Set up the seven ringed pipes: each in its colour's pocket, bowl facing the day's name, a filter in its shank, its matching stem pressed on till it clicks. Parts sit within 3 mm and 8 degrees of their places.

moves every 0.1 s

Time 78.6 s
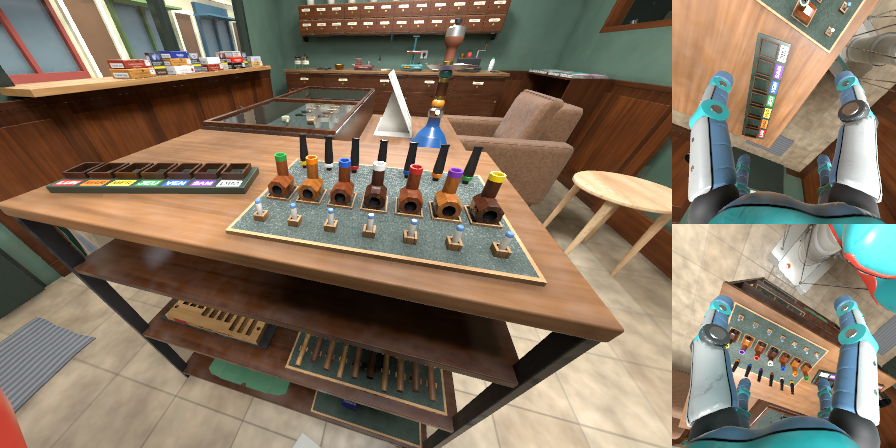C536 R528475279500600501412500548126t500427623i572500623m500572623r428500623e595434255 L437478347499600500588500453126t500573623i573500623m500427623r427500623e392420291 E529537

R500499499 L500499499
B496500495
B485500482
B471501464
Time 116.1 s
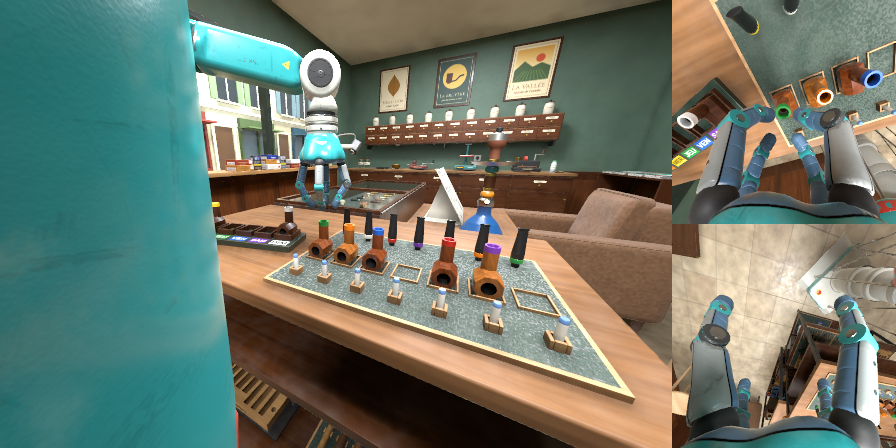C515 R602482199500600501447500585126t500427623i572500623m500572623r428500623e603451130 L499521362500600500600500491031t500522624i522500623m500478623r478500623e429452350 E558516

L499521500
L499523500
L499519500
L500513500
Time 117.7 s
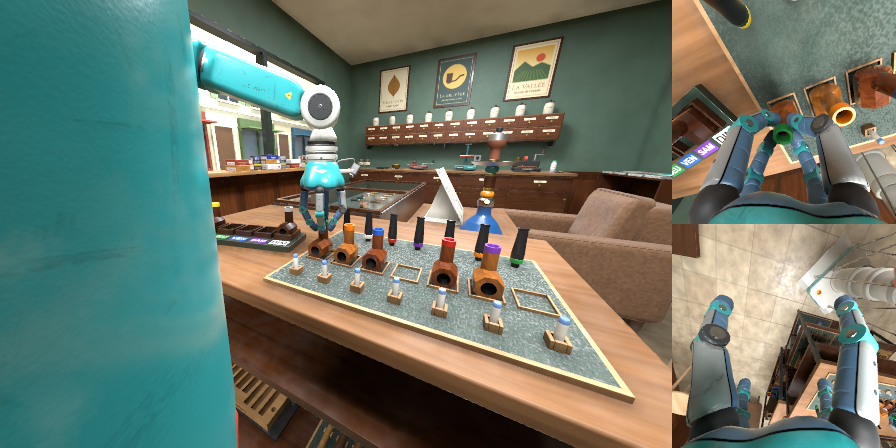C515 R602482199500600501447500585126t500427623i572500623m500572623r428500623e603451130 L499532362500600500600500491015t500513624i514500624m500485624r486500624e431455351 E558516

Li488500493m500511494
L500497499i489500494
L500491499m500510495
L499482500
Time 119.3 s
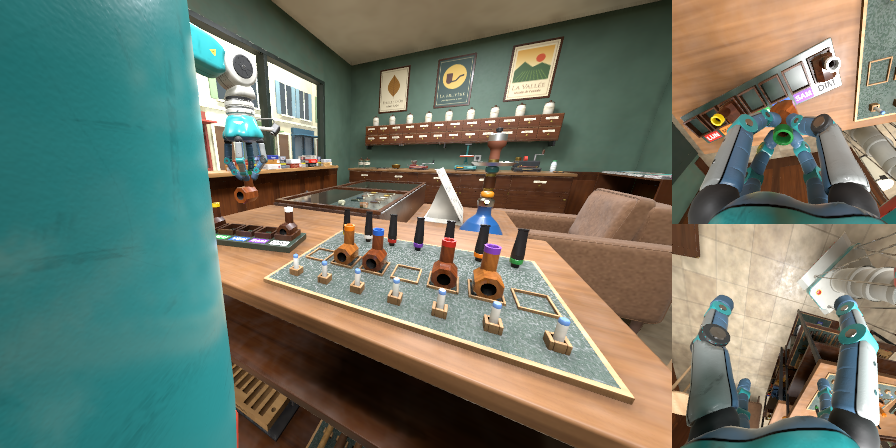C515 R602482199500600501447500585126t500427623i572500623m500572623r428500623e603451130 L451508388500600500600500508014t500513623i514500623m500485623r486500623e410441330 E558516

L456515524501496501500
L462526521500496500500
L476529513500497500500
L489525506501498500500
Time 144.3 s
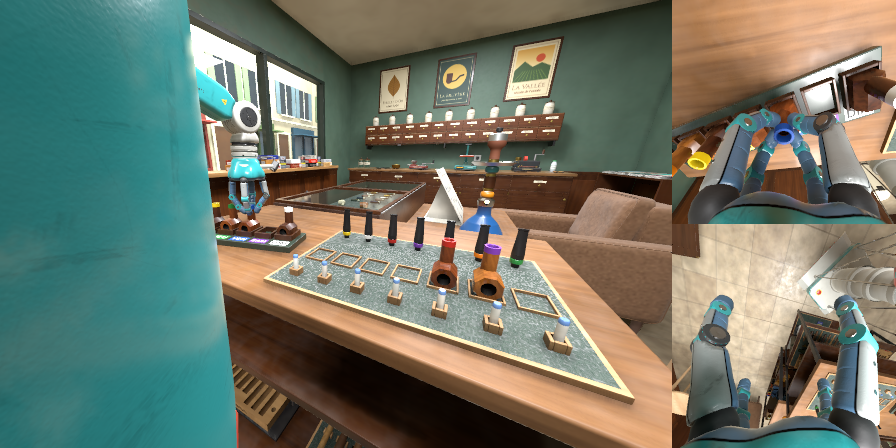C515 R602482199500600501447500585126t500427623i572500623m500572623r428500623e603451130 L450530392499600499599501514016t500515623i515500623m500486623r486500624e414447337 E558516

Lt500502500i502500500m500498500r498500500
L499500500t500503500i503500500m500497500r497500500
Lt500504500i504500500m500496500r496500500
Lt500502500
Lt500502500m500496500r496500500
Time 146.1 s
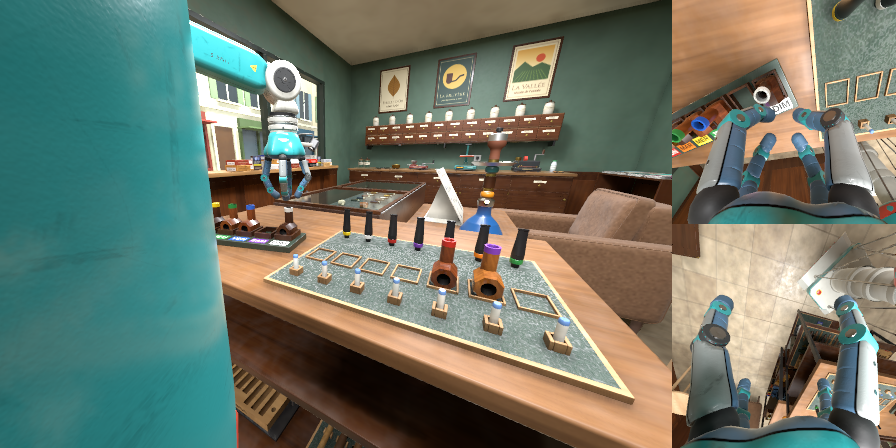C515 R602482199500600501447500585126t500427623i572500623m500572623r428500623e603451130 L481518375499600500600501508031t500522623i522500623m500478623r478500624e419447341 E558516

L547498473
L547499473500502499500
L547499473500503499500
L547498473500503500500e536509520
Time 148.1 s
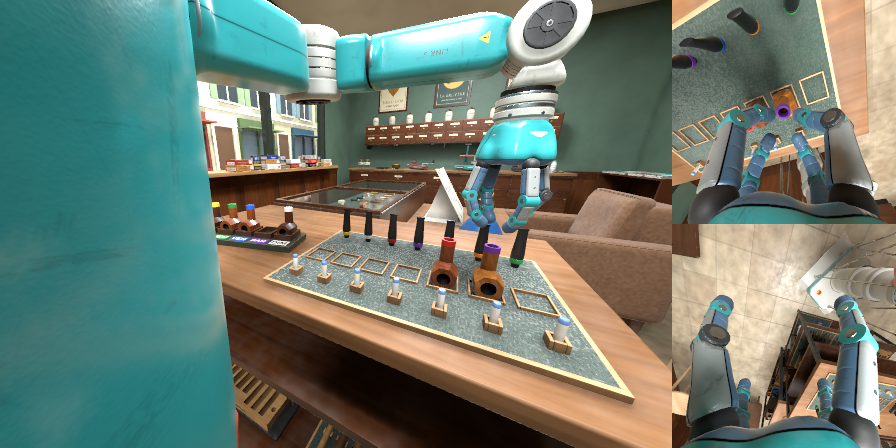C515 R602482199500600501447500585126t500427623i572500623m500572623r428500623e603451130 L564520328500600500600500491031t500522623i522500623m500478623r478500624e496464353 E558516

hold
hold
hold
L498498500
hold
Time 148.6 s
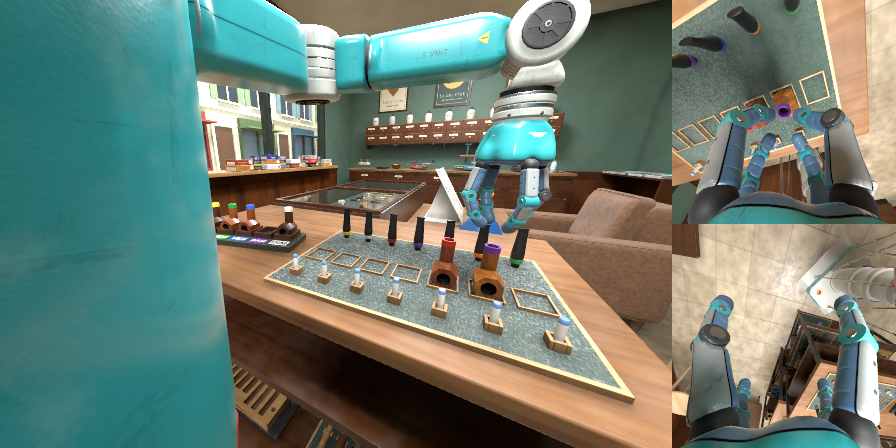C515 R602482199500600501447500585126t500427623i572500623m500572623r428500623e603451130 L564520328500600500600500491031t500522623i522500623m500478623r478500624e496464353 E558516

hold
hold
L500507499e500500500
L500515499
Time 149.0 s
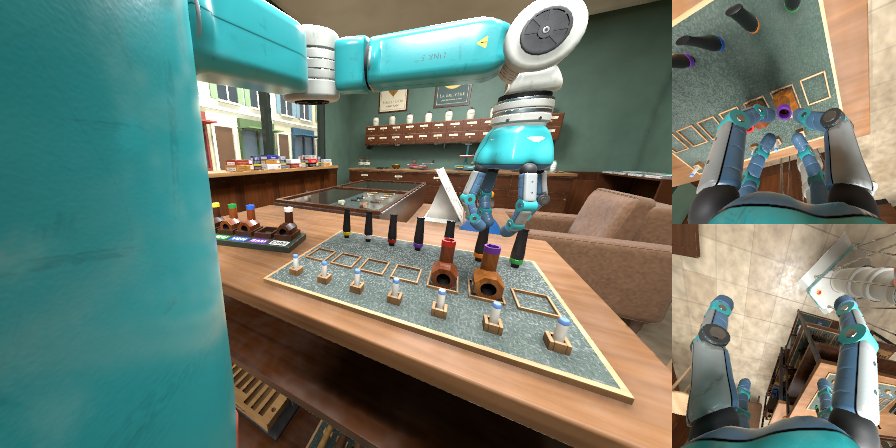C515 R602482199500600501447500585126t500427623i572500623m500572623r428500623e603451130 L564522328500600500600500491031t500522623i522500623m500478623r478500624e496464353 E558516

L500521500
L499524500
L499520499
L500513499
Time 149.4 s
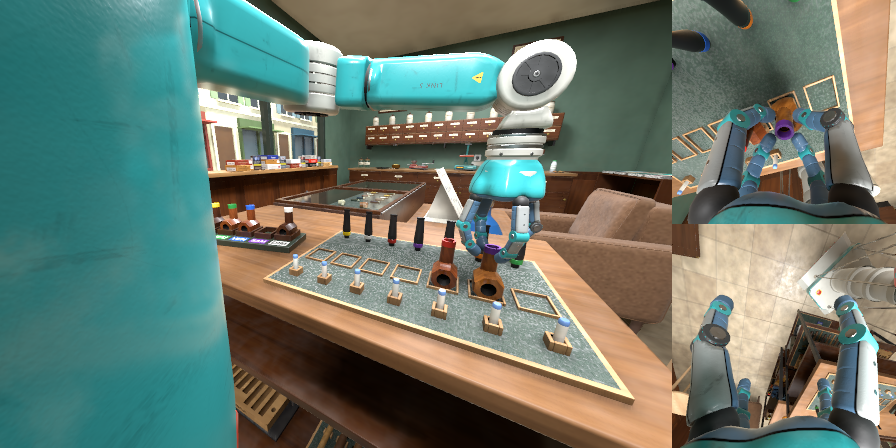C515 R602482199500600501447500585126t500427623i572500623m500572623r428500623e603451130 L564531328500600500600500491031t500522623i522500623m500478623r478500624e496469353 E558516

L500506499
L499501500
hold
Lt500496500i495500500m500505500r505500500
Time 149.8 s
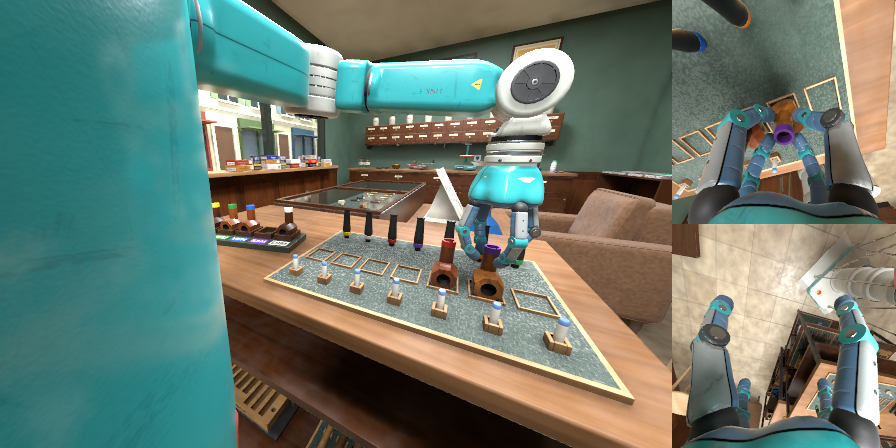C515 R602482199500600501447500585126t500427623i572500623m500572623r428500623e603451130 L564533328500600500600500491031t500522623i522500623m500478623r478500624e496470354 E558516

Lt500495500i494500500r506500500
Lt500495500m500505500r506500500
Lt500495500i494500499m500506499r507500499
Lt500495500i494500499m500506499r506500499
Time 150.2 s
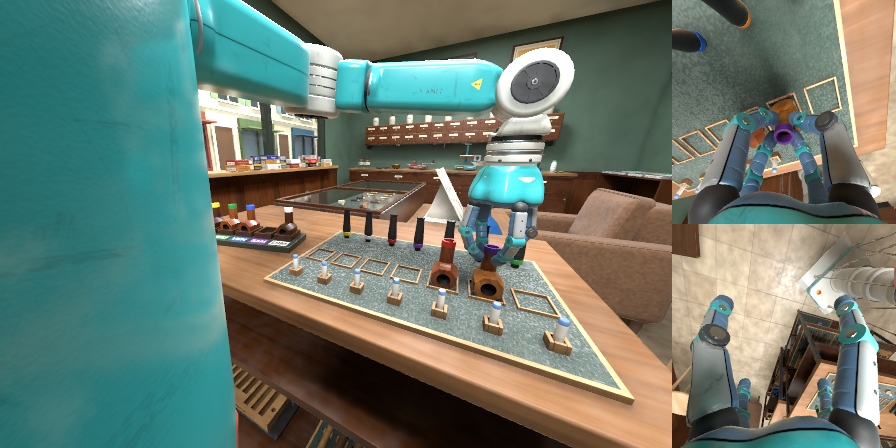C515 R602482199500600501447500585126t500427623i572500623m500572623r428500623e603451130 L564533328500600500600500491018t500516623i515500623m500484623r485500624e496470354 E558516

Lt500495500i494500500m500505500r506500500
Lt500499499i498500499m500501499r502500499
Lt500496498i493500497m500506497r507500496
Lt500493496i489500493m500510494r512500493
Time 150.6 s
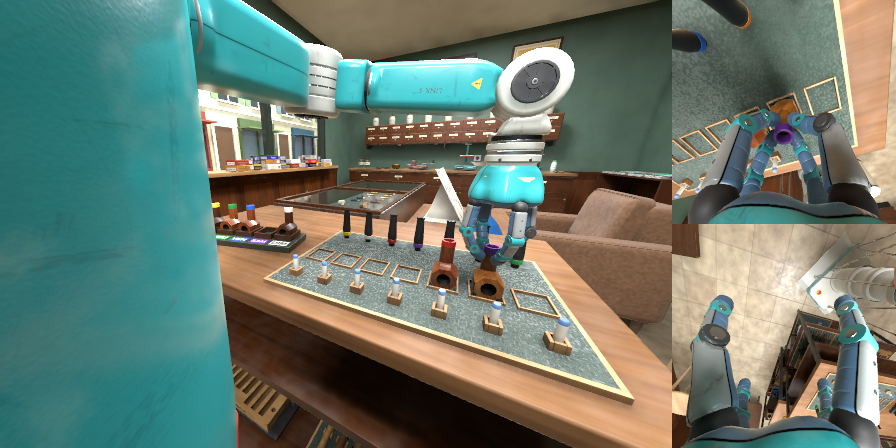C515 R602482199500600501447500585126t500427623i572500623m500572623r428500623e603451130 L564533328500600500600500491015t500514623i514500624m500486623r486500623e496470354 E558516

Li489500494m500510495
L499497499r511500495
L499491499i490500495
L500481500
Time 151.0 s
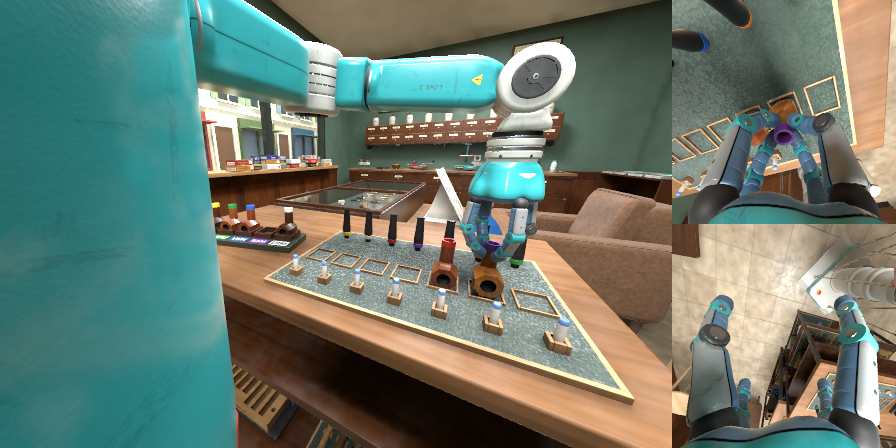C515 R602482199500600501447500585126t500427623i572500623m500572623r428500623e603451130 L564530328500600500600500491014t500514623i514500623m500486622r486500623e496469354 E558516

L500468500500499500500
L498456500500498500500
L493449502500498500500
L487447506500498500500
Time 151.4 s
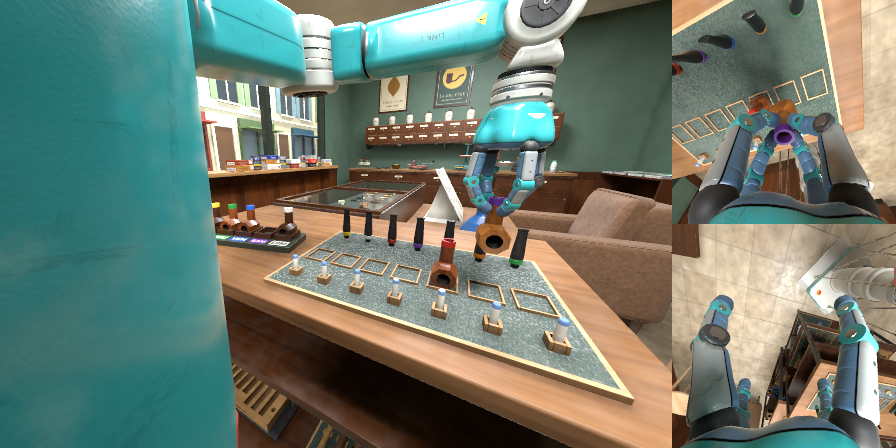C515 R602482199500600501447500585126t500427623i572500623m500572623r428500623e603451130 L562512329500600500600500493014t500514623i514500623m500486622r487500623e494461353 E558516

L477453513500498500500
L467462519500498500500
L458474524500498500500
L454484527500498500500
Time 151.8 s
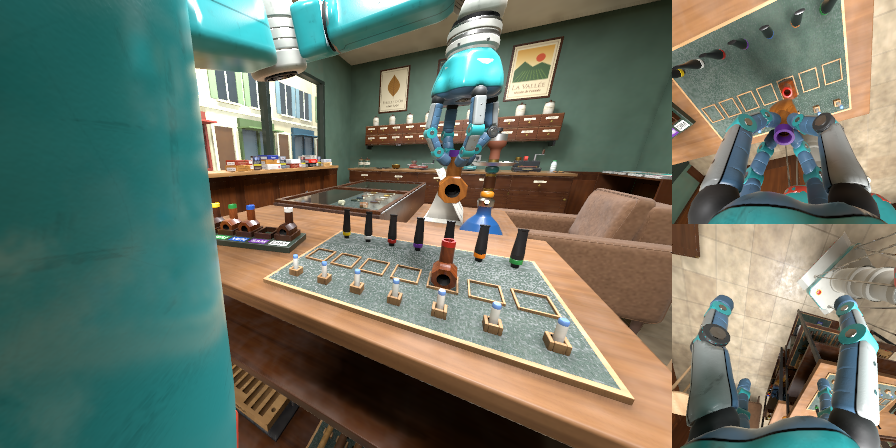C515 R602482199500600501447500585126t500427623i572500623m500572623r428500623e603451130 L547498338500600500600500497014t500514623i514500623m500486622r487500623e480454356 E558516

L452492528500498500500
L452495528500498501500
L452496528500498501500
L452496528500498500500
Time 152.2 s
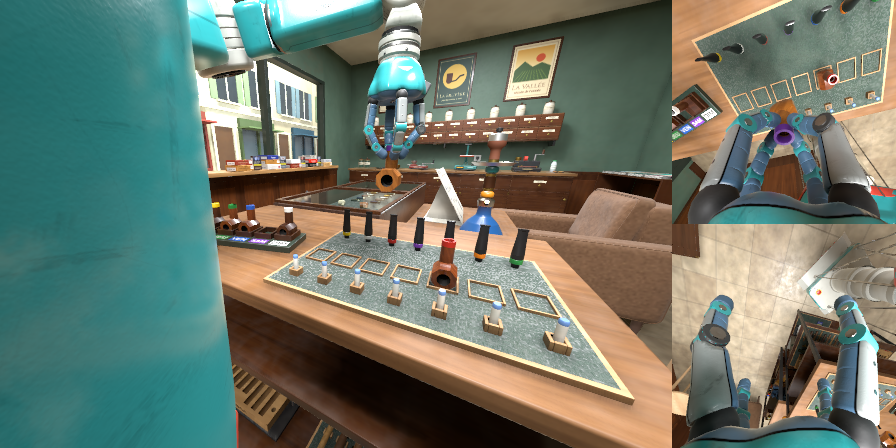C515 R602482199500600501447500585126t500427623i572500623m500572623r428500623e603451130 L527496350500600500600500500014t500514623i514500623m500486622r487500623e458453358 E558516

L452495528500497500500
L452495528
L453496529500498500500
L453496529500498500500
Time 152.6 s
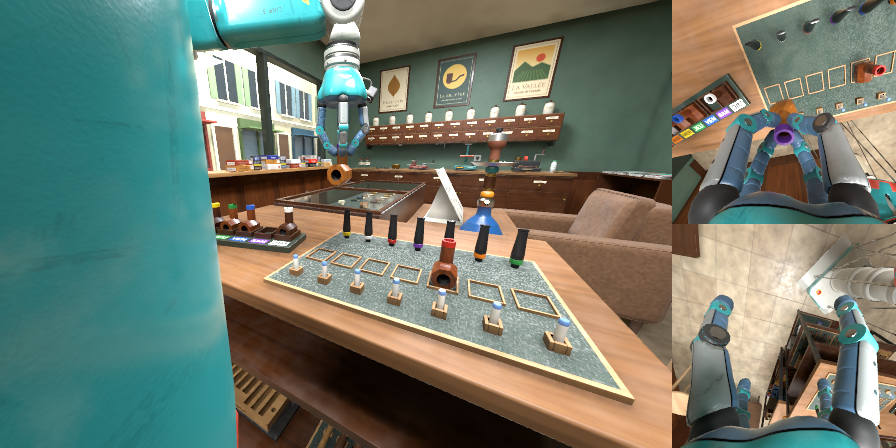C515 R602482199500600501447500585126t500427623i572500623m500572623r428500623e603451130 L506495363500600500600500503014t500514623i514500623m500486622r487500623e437451353 E558516

L452496528500498500500
L452496528500498501500m500508496r511500494
L452495529500497501500
L452496529500497500500e474497481
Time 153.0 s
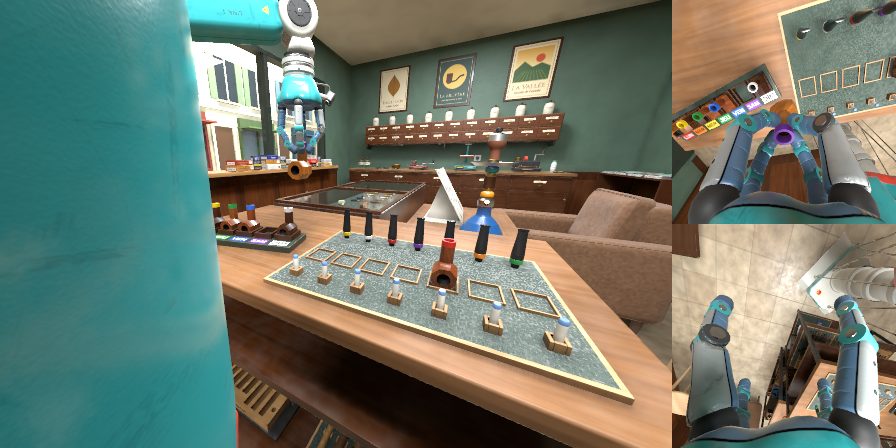C515 R602482199500600501447500585126t500427623i572500623m500572623r428500623e603451130 L485493375500600500600500507014t500514623i514500623m500486622r487500623e422448344 E558516

L453502528e478499483
L455509527501498500500e482499485
L460522524e486499488
L468535519500498500500
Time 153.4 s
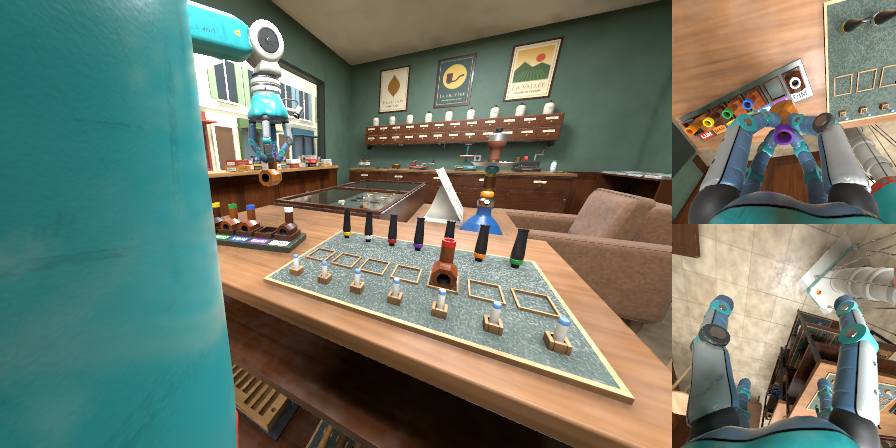C515 R602482199500600501447500585126t500427623i572500623m500572623r428500623e603451130 L467500386500600500600500509014t500514623i514500623m500486622r487500623e414447337 E558516

L480545512500497500500
L490548506
L496541502501498500500
L499529500
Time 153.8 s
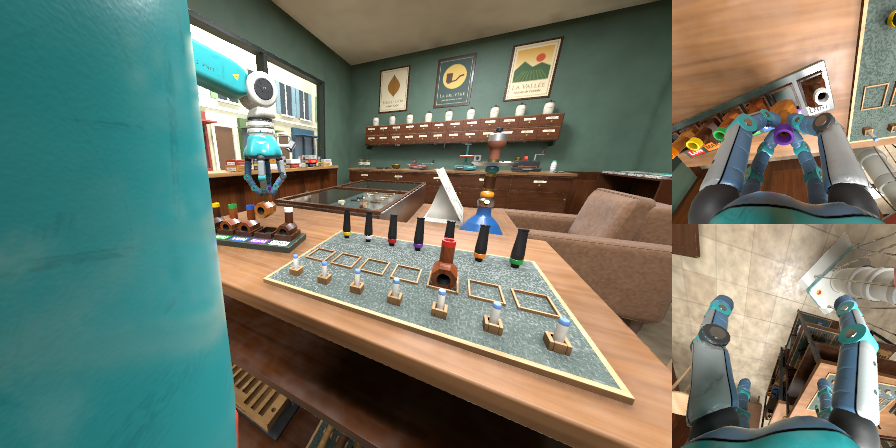C515 R602482199500600501447500585126t500427623i572500623m500572623r428500623e603451130 L463519389500600500599500513014t500514623i514500623m500486622r487500623e414447337 E558516

L500515499
L500504500500500500500
hold
hold
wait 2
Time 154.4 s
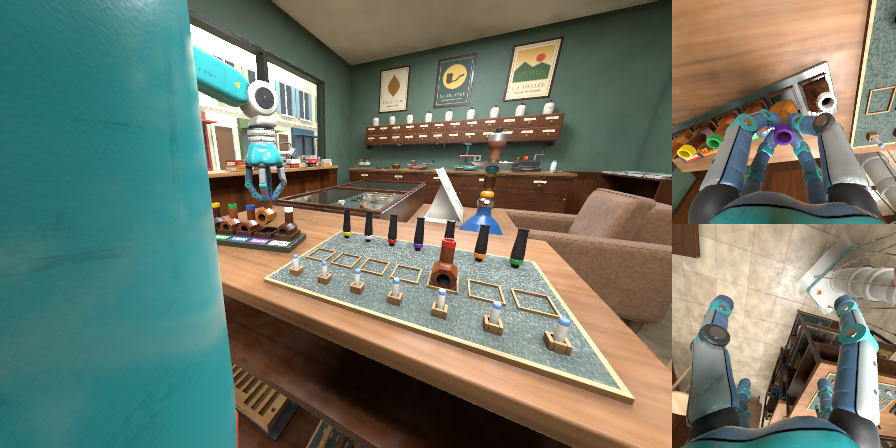C515 R602482199500600501447500585126t500427623i572500623m500572623r428500623e603451130 L463522389500600500599500513014t500514623i514500623m500486622r487500623e415448338 E558516

L500504500
L500509501499500499500
L500510501
L499508500
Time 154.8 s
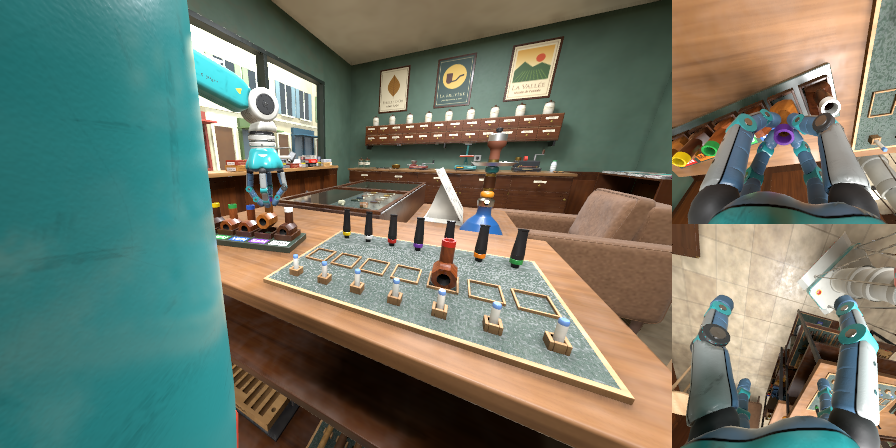C515 R602482199500600501447500585126t500427623i572500623m500572623r428500623e603451130 L463525389501600499599499513014t500514623i514500623m500486622r487500623e416448339 E558516

L500508499
L500509499
L500509499
L499507499
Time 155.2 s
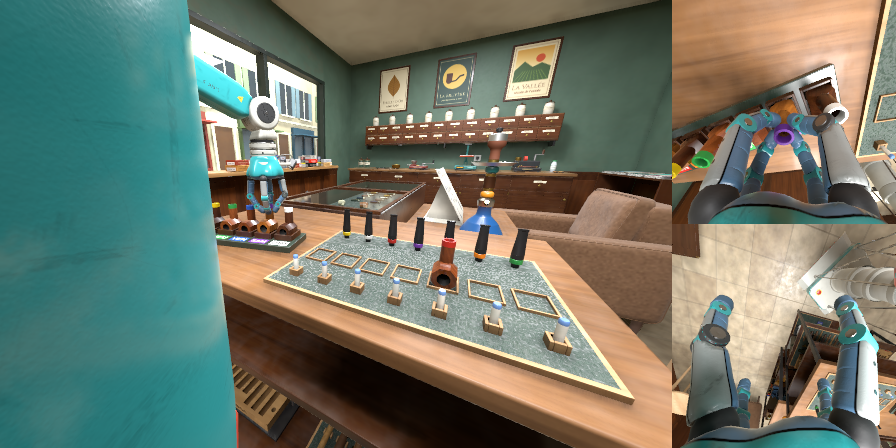C515 R602482199500600501447500585126t500427623i572500623m500572623r428500623e603451130 L463530389501600499599499513014t500514623i514500623m500486622r487500623e417449340 E558516

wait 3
Lt500495498i492500497m500506498r508500497
Lt500498499i497500499m500502499r503500499
Lt500501500i501500500m500499500r499500500
L500500500t500502500i502500500m500498500r498500500
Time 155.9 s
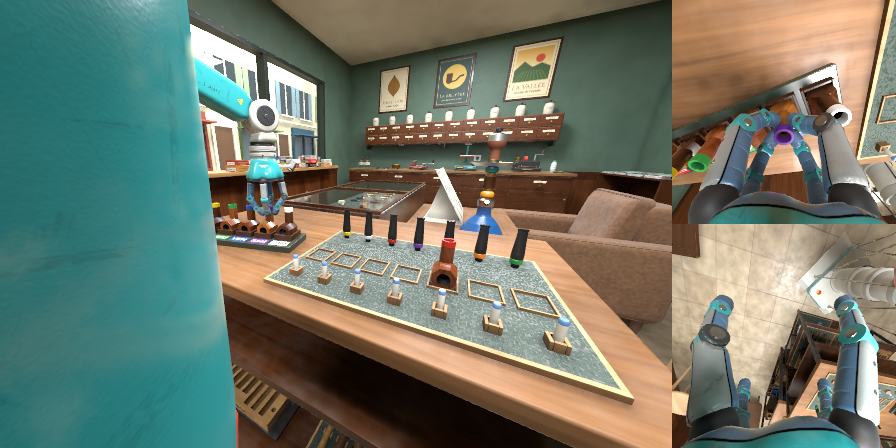C515 R602482199500600501447500585126t500427623i572500623m500572623r428500623e603451130 L463530389501600499599499513016t500515623i515500623m500485623r486500624e417449340 E558516

Lt500503500i503500500m500497500r497500500
Lt500504500i504500500m500496500r496500500
hold
Li503500500r497500500
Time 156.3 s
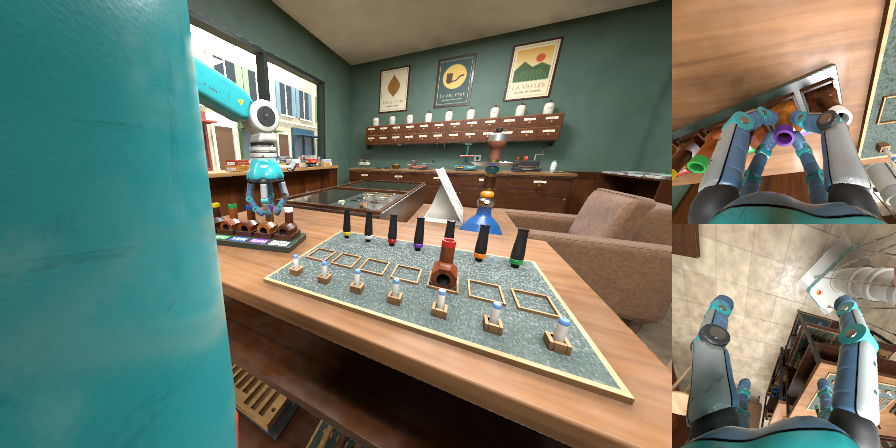C515 R602482199500600501447500585126t500427623i572500623m500572623r428500623e603451130 L463531389501600499599499513024t500519623i519500623m500481623r482500624e417449340 E558516

Lt500501500
Lt500501500r498500500
L499496500m500499501
L499486500
L502475498t500502500i502500500m500497500r498500500
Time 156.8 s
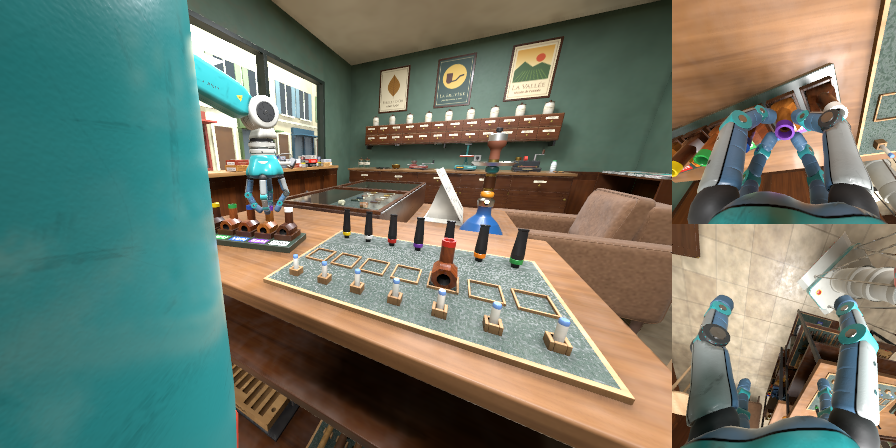C515 R602482199500600501447500585126t500427623i572500623m500572623r428500623e603451130 L463527389501600499599499513027t500520623i520500623m500480624r480500624e416448340 E558516

L512472491500501500500
L524475484500502500500t500502500
L534483479500502500500
L541490474500503501500
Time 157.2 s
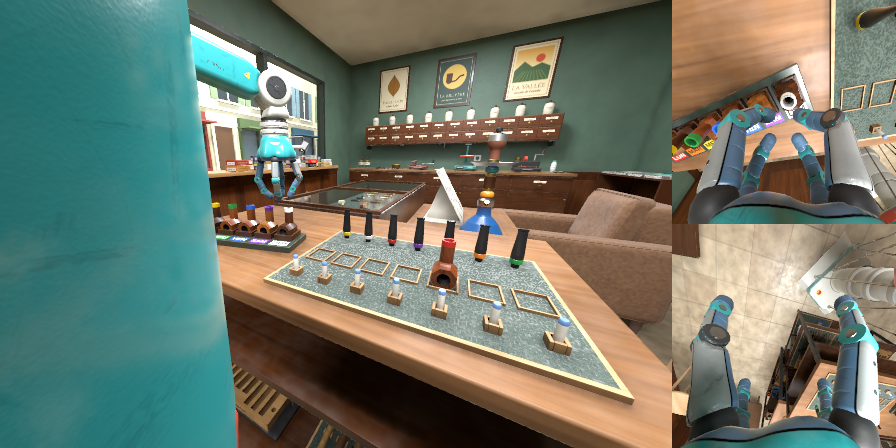C515 R602482199500600501447500585126t500427623i572500623m500572623r428500623e603451130 L475518382501600500599499510031t500522623i522500623m500478623r478500624e416448340 E558516

L544495472500504501500
L545497472500503500500
L544498472500503500500
L544499472500503500500
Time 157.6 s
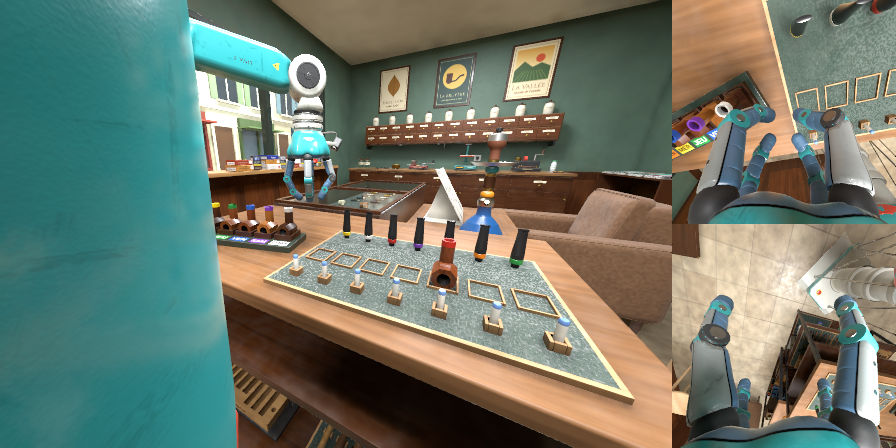C515 R602482199500600501447500585126t500427623i572500623m500572623r428500623e603451130 L494518370500600500600500505031t500522623i522500623m500478623r478500624e425450347 E558516

L545499472500503500500
L545498472500503500500e535507518
L544498472500503500500
L544497472500504499500
